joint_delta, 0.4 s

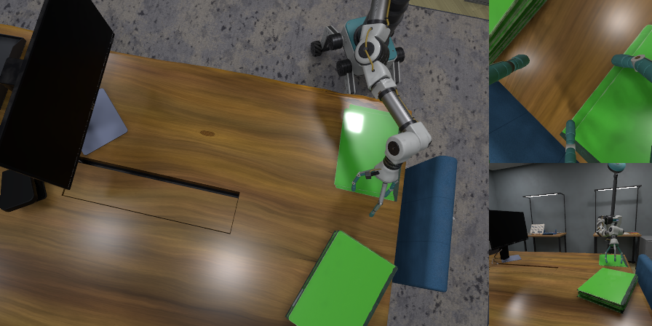R joints 72 27 -41 47 33 -76 -147, 874 -457 56, 42 -19 -89, -80 37 -46, 126, tips 0 -69 200, 60 35 200, -60 35 200. Torso joints 259. Base. Camera 956 -979 1418, -24 7 -97, 24 97 1

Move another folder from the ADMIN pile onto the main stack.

R491490493470497537499501t500500500i500500500m500500500 B500500500
